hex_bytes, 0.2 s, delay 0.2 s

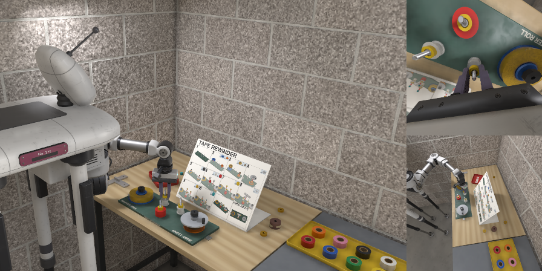R -143 928 1625, 0 100 0, -100 0 9, 22. Base. Camera 996, 1 36 93, 100 -3 0

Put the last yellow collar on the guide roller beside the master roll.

800802806800800800A90800800800
